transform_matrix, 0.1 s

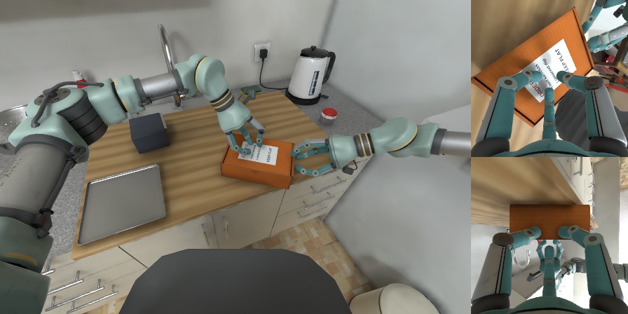R 493 -192 97, 20 82 -54, -78 47 42, 34, tips 0 -25 147, 22 13 147, -22 12 147. L 527 -51 124, -10 -51 -86, -23 -83 52, 28, tips 0 22 146, 19 -11 146, -19 -11 146. Base. Head 0 47. Camera 107 -2 523, 68 0 -73, 0 -100 0
right matrix: -0.595 -0.778 0.204 0.493 -0.334 0.470 0.817 -0.192 -0.731 0.418 -0.539 0.097; gripper: 0.034; thumb: 0.000 -0.025 0.147; index: 0.022 0.013 0.147; middle: -0.022 0.012 0.147
left matrix: 0.969 -0.226 -0.099 0.527 -0.245 -0.826 -0.508 -0.051 0.033 0.516 -0.856 0.124; gripper: 0.028; thumb: 0.000 0.022 0.146; index: 0.019 -0.011 0.146; middle: -0.019 -0.011 0.146
base: 0.000 0.000 0.000
head: -0.001 0.818

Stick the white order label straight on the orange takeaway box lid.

right matrix: -0.595 -0.778 0.204 0.492 -0.333 0.470 0.817 -0.192 -0.732 0.418 -0.539 0.097
left matrix: 0.969 -0.227 -0.098 0.519 -0.245 -0.826 -0.507 -0.079 0.034 0.516 -0.856 0.121; gripper: 0.029; index: 0.019 -0.012 0.147; middle: -0.019 -0.011 0.147
head: -0.003 0.818
